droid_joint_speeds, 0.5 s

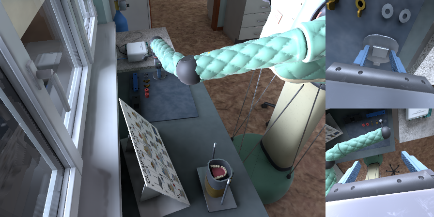R joints 100 60 -68 114 108 -115 59, 633 -335 609, 0 0 -100, 0 -100 0, 110. L joints 72 -11 -101 71 75 -77 -98, 651 -380 32, 0 0 -100, -7 -100 0, 54. Torso joints 765. Camera 792 831 882, -9 -72 -69, -99 17 -4

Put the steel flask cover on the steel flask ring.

[0.00, 0.00, 0.00, 0.00, 0.00, 0.00, 0.00, 0.00, 0.00, 0.00, 0.00, 0.01, -0.01, 0.00, 0.01, 0.73, 0.000]
